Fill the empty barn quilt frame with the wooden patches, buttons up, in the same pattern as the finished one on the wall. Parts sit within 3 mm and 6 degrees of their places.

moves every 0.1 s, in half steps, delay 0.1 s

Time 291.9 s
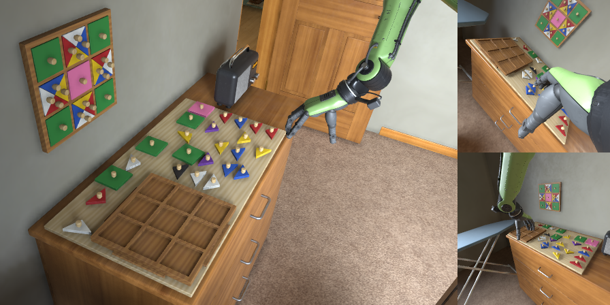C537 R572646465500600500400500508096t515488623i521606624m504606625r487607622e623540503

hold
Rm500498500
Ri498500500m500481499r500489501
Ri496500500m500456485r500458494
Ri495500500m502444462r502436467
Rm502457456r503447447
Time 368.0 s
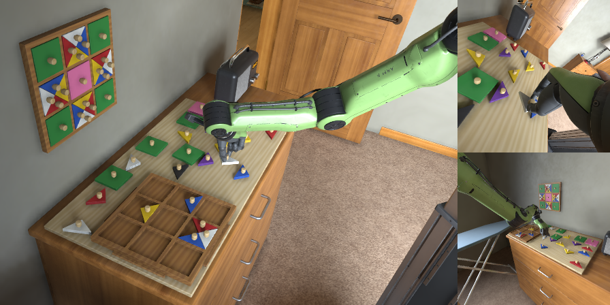C537 R514678473502600502549497587002t515535625i515561626m507543572r490540564e574620458

B532500541
B520500525
hold
R504500507
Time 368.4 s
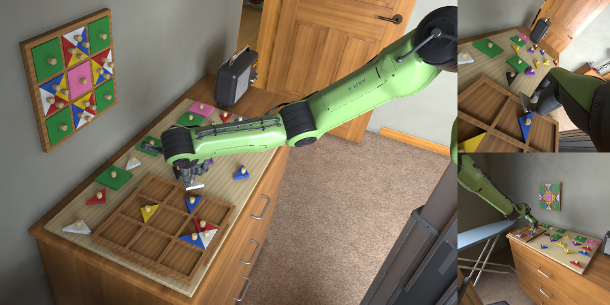C537 R494678447501600503538497593002t515535625i515561626m507543572r490540564e555620440

hold
hold
hold
hold
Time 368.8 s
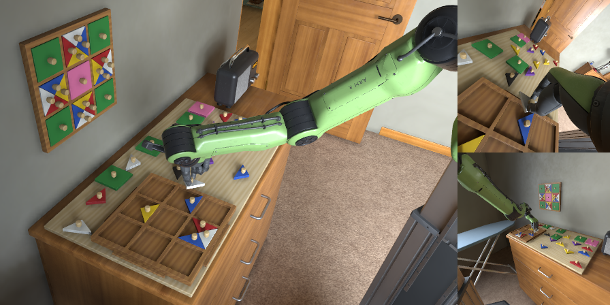C537 R495677448501600503538497593002t515535625i515561626m507543572r490540564e555620440

hold
hold
R501498501
hold
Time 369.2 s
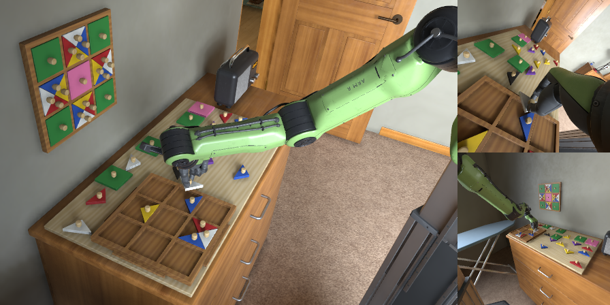C537 R494678447501600503537497593002t515535625i515561626m507543572r490540564e555620440

R499500499
R500506497
R503512497500500503500
R503516497
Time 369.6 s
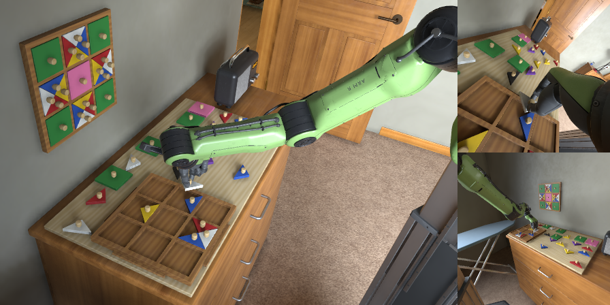C537 R494678447501600503537497593002t515535625i515561626m507543572r490540564e555620440

R501516499499500501500
R500512500
hold
hold
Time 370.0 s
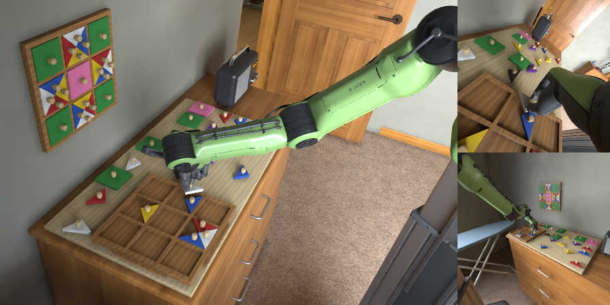C537 R494681447500600502538498593002t515535625i515561626m507543572r490540564e556621439

R500500500
hold
hold
R499508499499500499500
R496516499
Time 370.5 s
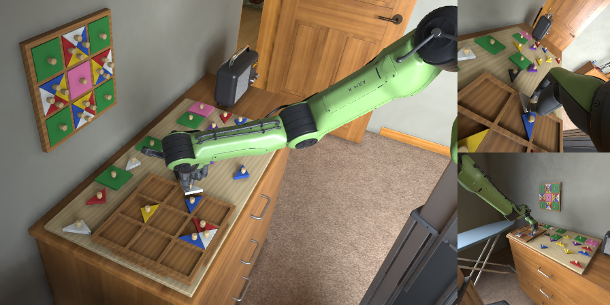C537 R494681447500600502538498593002t515535625i515561626m507543572r490540564e556621439

R497520500496500499500
R499520501
R501518501
R503514500
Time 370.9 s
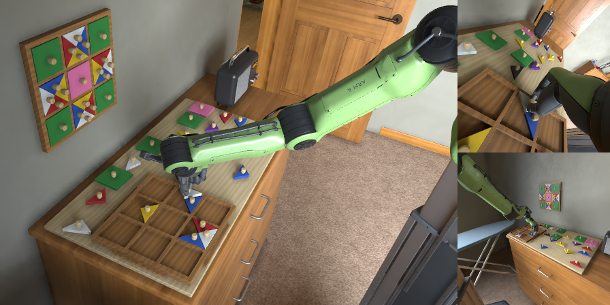C537 R494686447501600500538500593002t515535625i515561626m507543572r490540564e554620438

R503508500
hold
hold
hold
R500500500
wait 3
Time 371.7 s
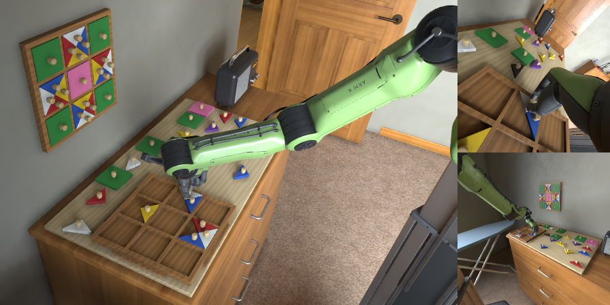C537 R494687447501600500538500593002t515535625i515561626m507543572r490540564e555621437

Rt500501500i500499500
R500498500t501500500i500499500
R500496500t500498500i500502500
R500494500t500497500i500503500
R501490499t500496500i500505500
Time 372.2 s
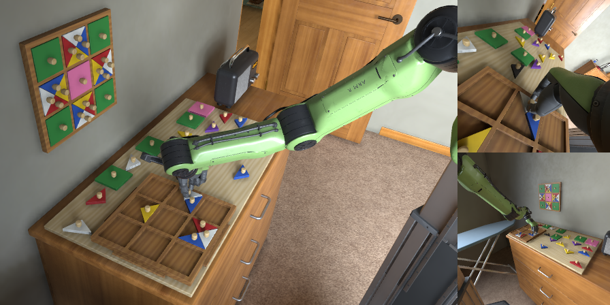C537 R494687447501600500538500593004t515533625i515561626m507543572r490540564e555621437

R500482500503498500500t500493500i500506500m500500501r500500501
R496470504503490500500i500503500
R489464511500480500500t500497499
R483474517500472500500m499500501r500500501
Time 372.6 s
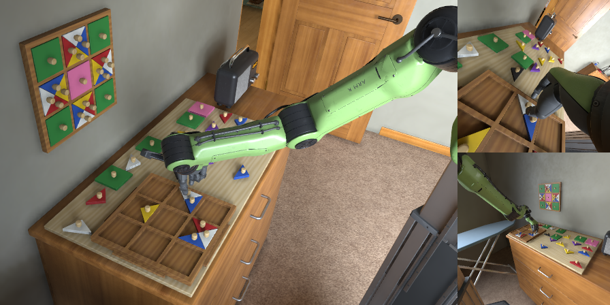C537 R493682448501600501533499594013t515527625i516567626m507543573r490540565e555621439

R481488518499468501500
R481498518499464501500
R480498517499464501500
R479500515500464500500
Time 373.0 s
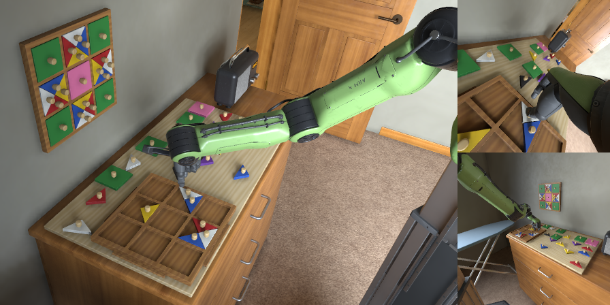C537 R489680452500600500507500600013t515527624i516566626m506543574r490540566e558620446

R480500514500464500500
R482500513501464501500
R483500511501464501500
R483500511503466500500
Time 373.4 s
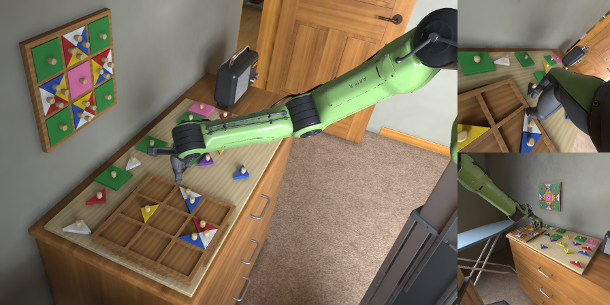C537 R485680454500600500482500598013t515527624i516566626m506543574r490540566e561620451

R484500510503468500500
R487500507503472500500
R490500504503478500500
R494498503503486500500
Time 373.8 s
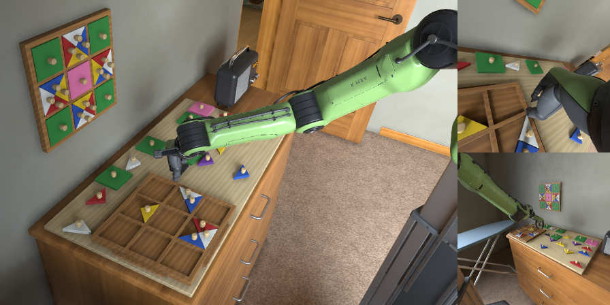C537 R482680456500600502464498593013t515527624i516566626m506543574r490540566e562619453

R497498500501490501500
hold
R500502500
hold
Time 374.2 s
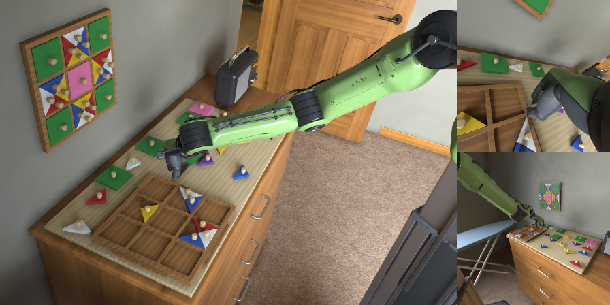C537 R482680456499600503458497591013t515527624i516566626m506543574r490540566e563619455

R500500500
B500500499
B500500491
B500500475
R501500501 B500500456
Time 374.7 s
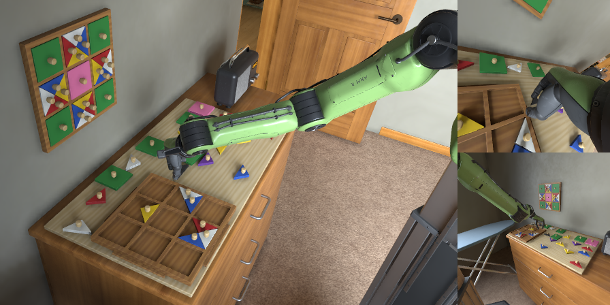C537 R483680460499600503461497592013t515527624i516566626m506543574r490540566e565619457

R501500504 B500500441
B500500433
R501500501 B500500430
R501500499 B500500433
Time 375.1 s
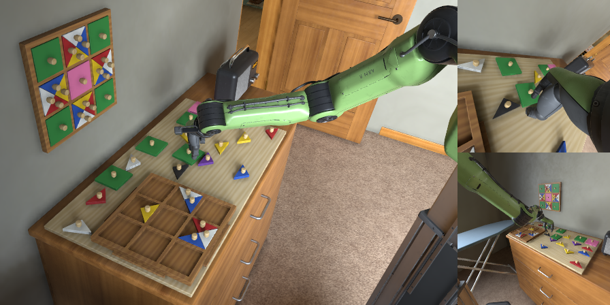C537 R496680485500600503475497597013t515527624i516566626m506543574r490540566e574619467

B500500441
B499500455
B499500471
R499500499
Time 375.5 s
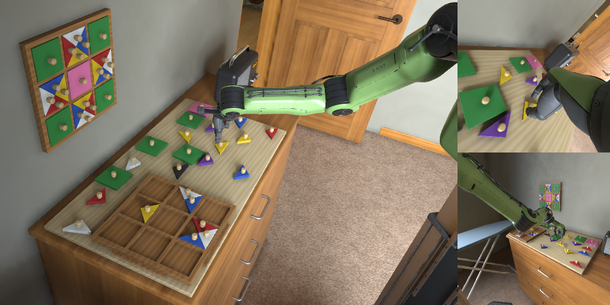C537 R512680506500600503491497600013t515527624i516566626m506543574r490540566e587619477

R497498497
hold
hold
hold
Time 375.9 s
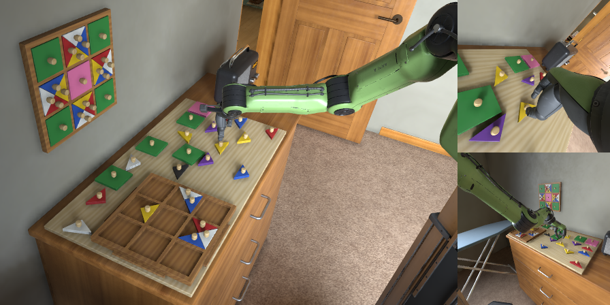C537 R513680507500600503492497600013t515527624i516566626m506543574r490540566e589619478

hold
R503510503
R504520504
R507534504497500500500
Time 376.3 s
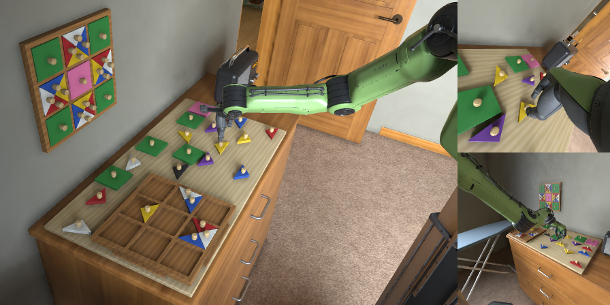C537 R514681508500600503492497600013t515527624i516566626m506543574r490540566e589619478

R508540506497498500500
R506534506497498500500
R503522503
R499510499499500501500
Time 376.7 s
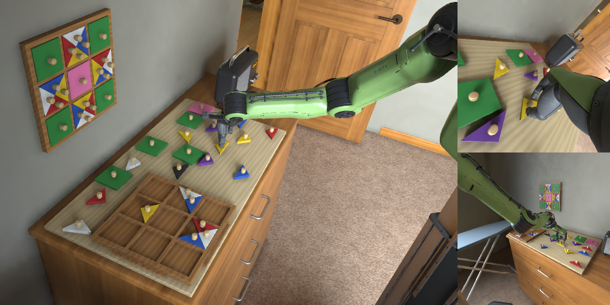C537 R515688509500600501491499600013t515527624i516566626m506543574r490540566e589620477

hold
R500500500500500500500
hold
R500500500
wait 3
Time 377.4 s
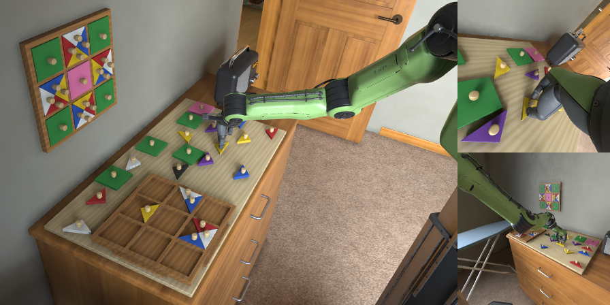C537 R515689509500600500491500600013t515527624i516566626m506543574r490540566e589621476

R503502500t500505500i500494500
R501504501
R501504501i500493499
Rt500504500i501493499
Rt500504500
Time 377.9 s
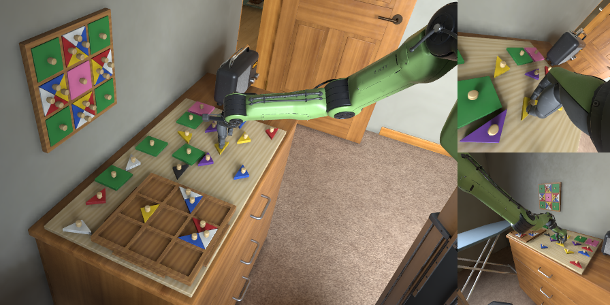C537 R515689509500600500491500600005t515532624i516560625m506543574r490540566e589621476

Rt500501500i500497500
Rt500501499i500499499m500500499
R500498500r500500499
R500488500m500500498r500500498
